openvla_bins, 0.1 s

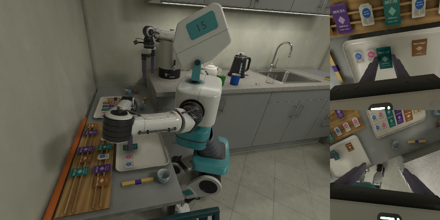R -110 -245 1106, -5 88 48, 31 -44 84, 128. L -189 194 895, -5 88 47, -23 -47 86, 46. Base. Camera 650, 5 -88 -48

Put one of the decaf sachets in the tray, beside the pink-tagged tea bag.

128 128 128 128 128 128 255 128 132 132 128 128 128 87 128 128 128
